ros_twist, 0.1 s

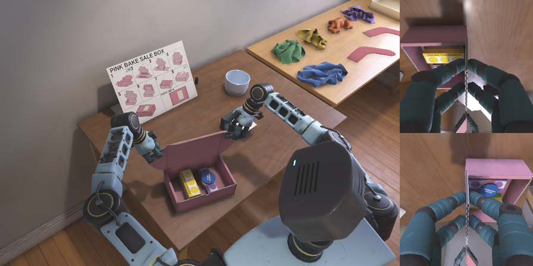R 616 -157 197, 2 42 -91, -100 -2 -3, 0, tips 19 -6 131, 19 8 131, -19 8 131, -19 -7 131. L 614 149 198, 3 -42 -91, 100 0 4, 0, tips 18 7 131, 19 -7 131, -19 -7 131, -19 7 131. Base. Camera -85 322 1093, 61 -30 -73, -37 -93 7

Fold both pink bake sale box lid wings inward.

right_twist: {linear: {x: -0.006, y: 0.006, z: -0.001}, angular: {x: 0.00, y: 0.02, z: -0.17}}
right_gripper: {position: 0.000}
right_thumb: {thumb_x: 0.000, thumb_y: 0.000, thumb_z: 0.000}
right_index: {index_x: 0.000, index_y: 0.000, index_z: 0.000}
right_middle: {middle_x: 0.000, middle_y: 0.000, middle_z: 0.000}
right_ring: {ring_x: 0.000, ring_y: 0.000, ring_z: 0.000}
left_twist: {linear: {x: -0.010, y: 0.002, z: -0.002}, angular: {x: -0.01, y: 0.02, z: 0.17}}
left_gripper: {position: 0.000}
left_thumb: {thumb_x: 0.000, thumb_y: 0.000, thumb_z: 0.000}
left_index: {index_x: 0.000, index_y: 0.000, index_z: 0.000}
left_middle: {middle_x: 0.000, middle_y: 0.000, middle_z: 0.000}
left_ring: {ring_x: 0.000, ring_y: 0.000, ring_z: 0.000}
cmd_vel: {linear: {x: 0.000, y: 0.000}, angular: {z: 0.00}}
